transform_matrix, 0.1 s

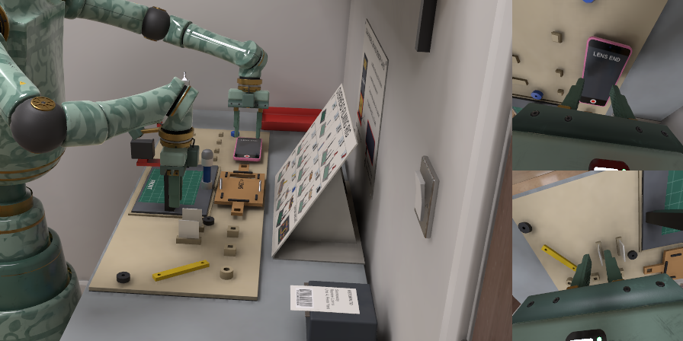R 457 -243 113, -1 0 -100, 0 100 0, 25. L 575 297 64, 0 -20 -98, 100 1 0, 48. Base. Camera 655 -1549 741, -3 92 -39, 100 5 4
right matrix: -1.000 -0.003 -0.011 0.457 -0.003 1.000 0.001 -0.243 0.011 0.001 -1.000 0.113; gripper: 0.025
left matrix: -0.007 1.000 0.003 0.575 0.979 0.008 -0.205 0.297 -0.205 0.002 -0.979 0.064; gripper: 0.048
base: 0.000 0.000 0.000

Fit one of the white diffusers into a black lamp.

right matrix: -1.000 -0.003 -0.001 0.478 -0.003 1.000 0.001 -0.243 0.001 0.001 -1.000 0.092
left matrix: -0.007 1.000 0.002 0.575 0.979 0.008 -0.206 0.297 -0.206 0.001 -0.979 0.064
